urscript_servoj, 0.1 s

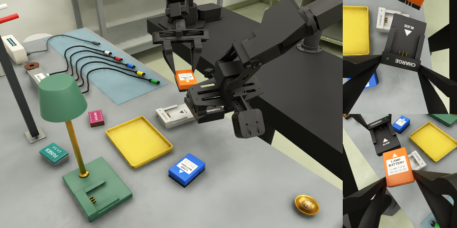R joints 57 27 86 14 31 155, 360 33 115, 22 56 -80, 95 -32 3, 47. L joints 27 13 108 30 53 89, 391 209 97, -5 -42 -90, -98 18 -3, 64. Camera 714 607 484, -38 -69 -61, -87 49 -1
servoj([0.9890, 0.4780, 1.5072, 0.2462, 0.5386, 2.7017]) # right
rq_move(72) # right
servoj([0.4726, 0.2346, 1.8872, 0.5248, 0.9297, 1.5531]) # left
rq_move(6) # left

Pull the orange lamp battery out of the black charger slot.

servoj([0.9885, 0.4775, 1.5072, 0.2466, 0.5391, 2.7007]) # right
rq_move(111) # right
servoj([0.4713, 0.2346, 1.8872, 0.5259, 0.9314, 1.5362]) # left
rq_move(29) # left
